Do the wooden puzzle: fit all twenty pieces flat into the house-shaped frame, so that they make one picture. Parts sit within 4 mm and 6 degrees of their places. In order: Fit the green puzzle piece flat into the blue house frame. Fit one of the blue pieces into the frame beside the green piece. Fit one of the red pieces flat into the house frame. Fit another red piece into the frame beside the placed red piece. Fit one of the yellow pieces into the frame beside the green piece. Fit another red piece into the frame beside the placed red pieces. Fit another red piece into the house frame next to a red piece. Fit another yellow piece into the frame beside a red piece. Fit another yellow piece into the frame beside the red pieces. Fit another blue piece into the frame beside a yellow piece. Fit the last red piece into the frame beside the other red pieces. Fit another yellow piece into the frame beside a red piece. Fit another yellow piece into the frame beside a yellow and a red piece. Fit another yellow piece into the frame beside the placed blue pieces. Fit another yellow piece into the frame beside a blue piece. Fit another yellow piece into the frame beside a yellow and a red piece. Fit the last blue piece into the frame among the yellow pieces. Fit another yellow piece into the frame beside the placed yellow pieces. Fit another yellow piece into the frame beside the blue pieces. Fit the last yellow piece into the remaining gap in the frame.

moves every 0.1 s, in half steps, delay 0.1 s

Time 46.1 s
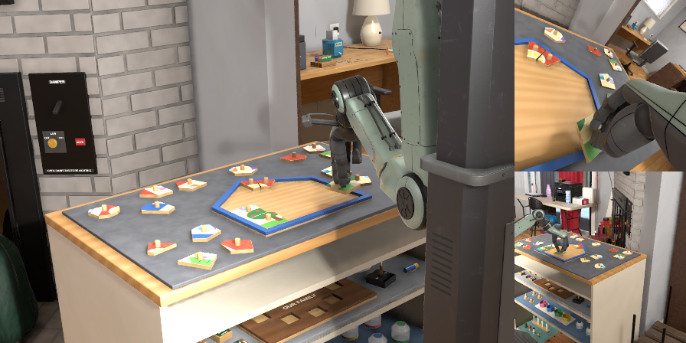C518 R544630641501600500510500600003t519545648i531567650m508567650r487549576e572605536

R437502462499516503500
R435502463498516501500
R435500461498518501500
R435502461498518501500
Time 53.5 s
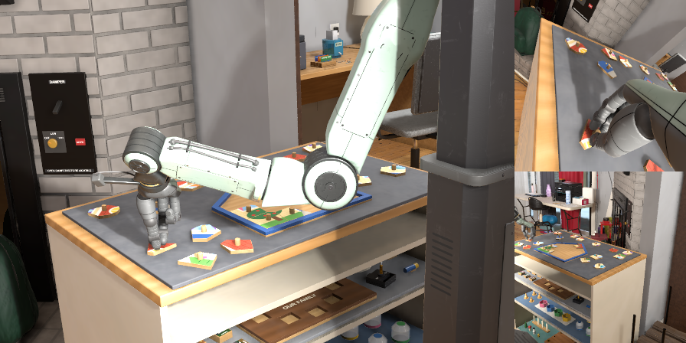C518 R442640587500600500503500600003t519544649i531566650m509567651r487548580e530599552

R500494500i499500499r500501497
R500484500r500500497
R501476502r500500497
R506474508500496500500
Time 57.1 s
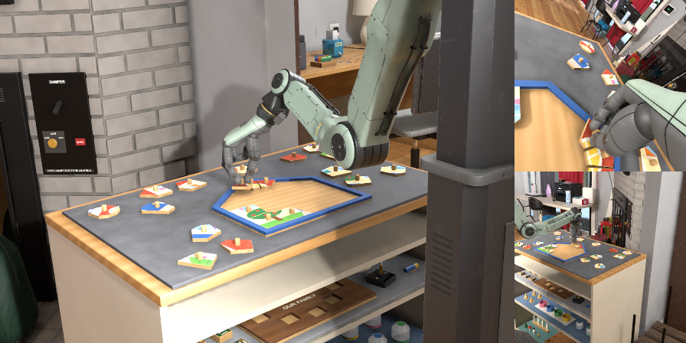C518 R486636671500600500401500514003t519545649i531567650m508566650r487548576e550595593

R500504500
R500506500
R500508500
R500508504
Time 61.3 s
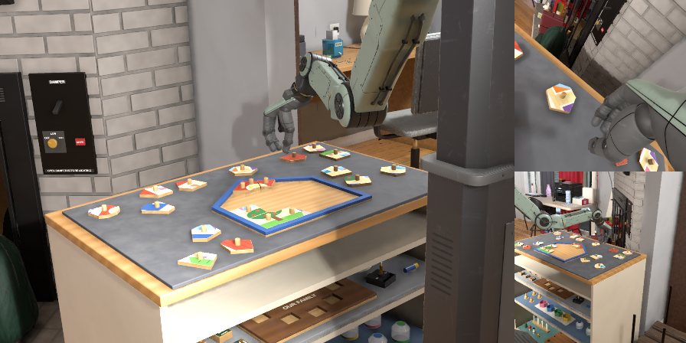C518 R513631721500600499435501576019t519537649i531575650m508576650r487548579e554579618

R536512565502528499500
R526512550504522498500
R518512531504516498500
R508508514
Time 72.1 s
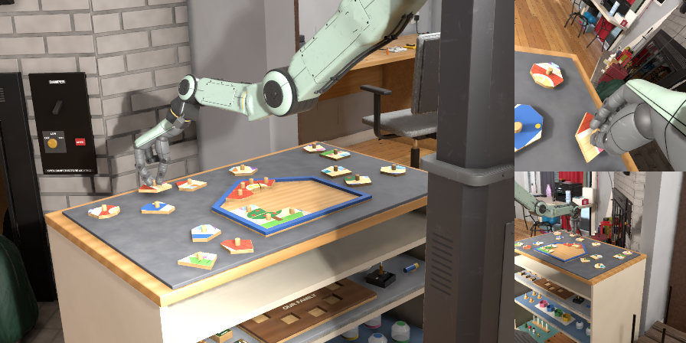C518 R429636677500600500404500528002t519547649i531569650m508567650r487549576e516569609

R521478484500520500500
R530480480499528498500
R537486475499534498500
R540494471500536500500
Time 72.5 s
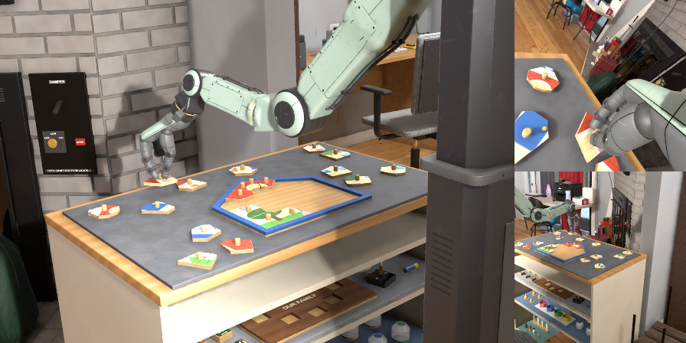C518 R434631673500600500410500544002t519547649i531569650m508567650r487549576e521578602

R540500471500536500500
R540500471499536498500
R540500471499538498500
R540502471499538498500
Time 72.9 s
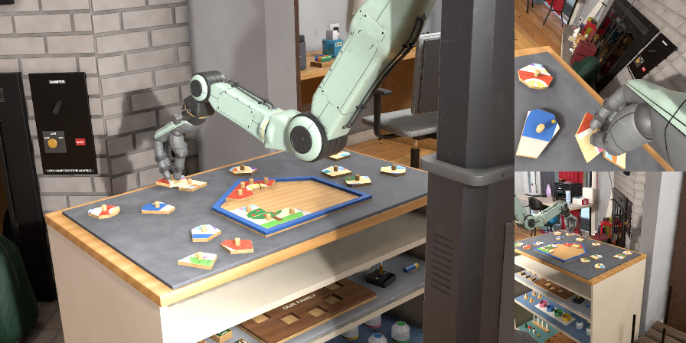C518 R443630667500600500426500567002t519547649i531569650m508567650r487549576e528589591

R541502473499536498500
R541502473500536500500
R541502473499538498500
R540502471499538498500
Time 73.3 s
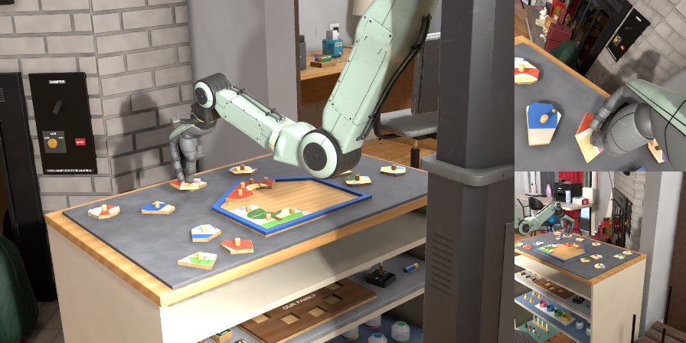C518 R453631661499600500448499586002t519547649i531569650m508567650r487549576e533595582

R538500472501536497500
R539502474501536497500
R538500472499536498500
R540502471499538498500
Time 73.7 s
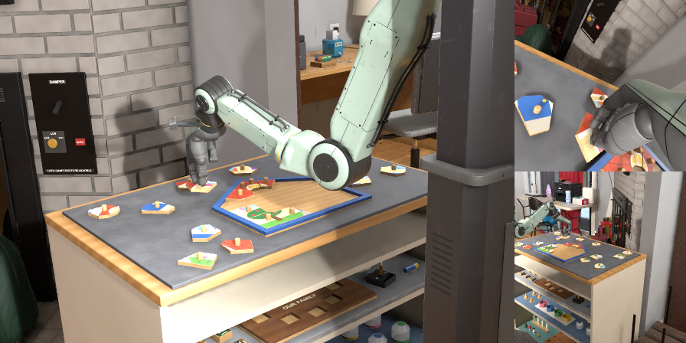C518 R462631655499600501474499597002t519547649i531569650m508567650r487549576e537598575

R540502471499538498500
R541502473499536498500
R539500474499536498500
R538502472499536498500
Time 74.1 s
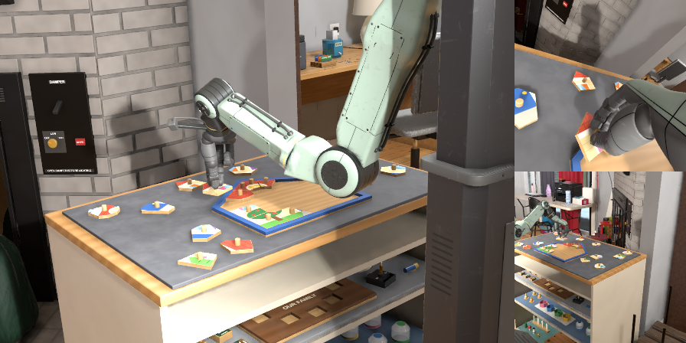C518 R471630649499600501503499600002t519547649i531569650m508567650r487549576e540600570

R535504476499532498500
R530508478499528498500
R521514484499522498500
R515518489497514499500
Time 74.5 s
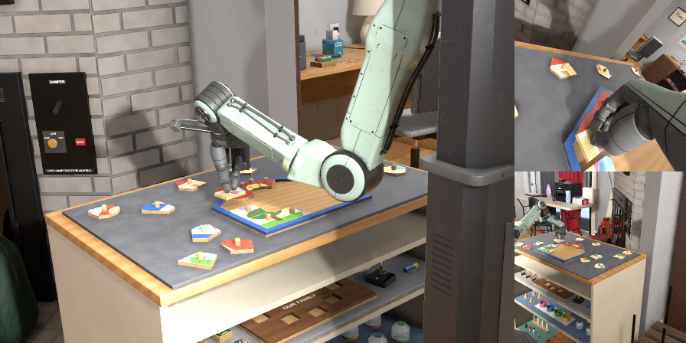C518 R478632644500600501526499597002t519547649i531569650m508567650r487549576e542602567

R508522494497508499500
R504522498
R502512499
hold
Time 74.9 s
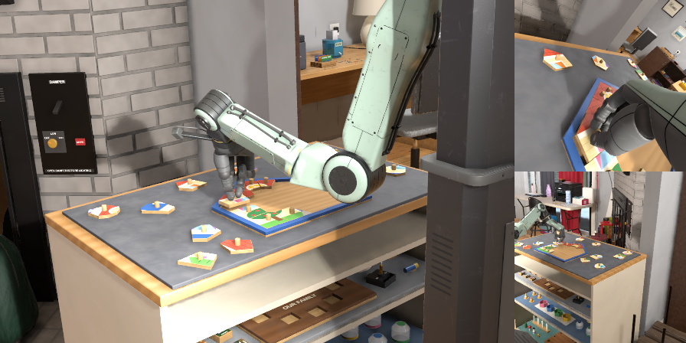C518 R480636642500600500531500595002t519547649i531569650m508567650r487549576e543602566

R500500500
hold
R500500500500502500500
R498502496
R498504495
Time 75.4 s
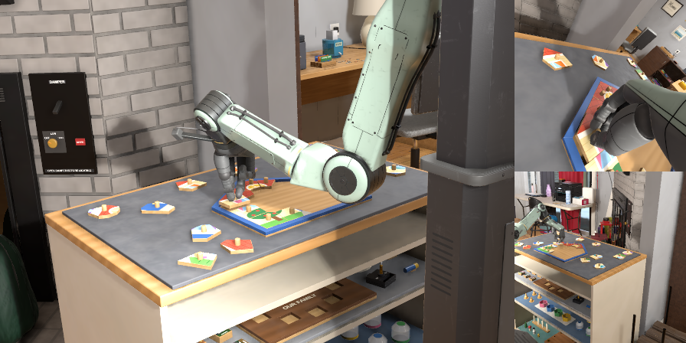C518 R480636642500600500532500595002t519547649i531569650m508567650r487549576e543602566

R500508496
R502510499
R500508500
R499506498
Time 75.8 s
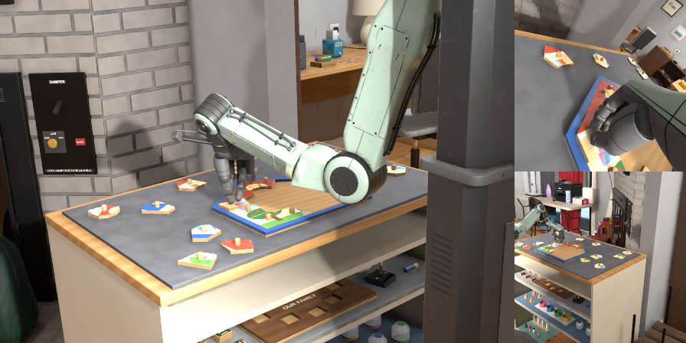C518 R480638642500600500532500595002t519547649i531569650m508567650r487549576e544602566

R499506498
R500504500
R500502500
hold
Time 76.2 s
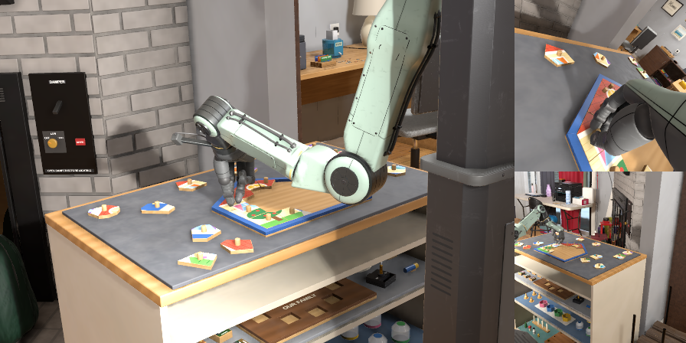C518 R480639641500600500532500595002t519547649i531569650m508567650r487549576e544602565

hold
Rt500501500i500499500
Rt500501500i500501500m500500501
Rt500499500m500501500
Ri500501500
Rt500499500i500501500m500502500
Rt500498500i500502500m500502500
Rt500495500i500505500m500506500
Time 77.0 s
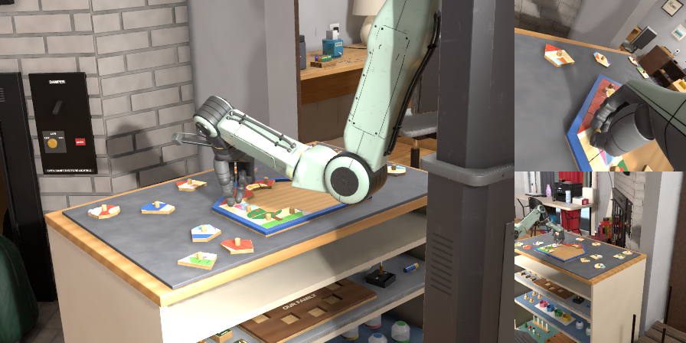C518 R480639641500600500532500595005t519545649i531570650m508569650r487549576e544602565

Rt500494500m500506500r500500502
Ri500502500m500503500
Ri500499500r500500503
R500496500
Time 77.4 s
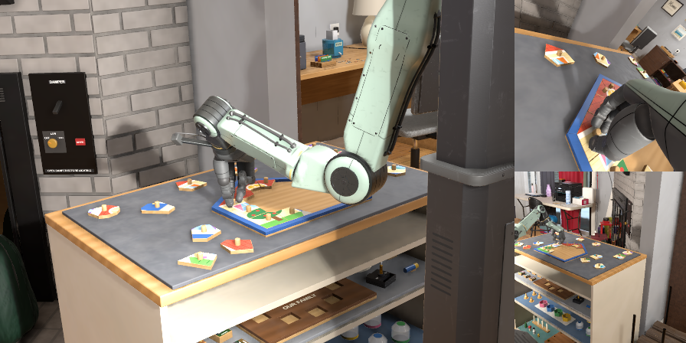C518 R480639641500600500532500595016t519539649i531574650m508574650r487549578e544602565

R500490500
R500482500
R500474500
R492472501500498500500t500498500i500502500m500502500
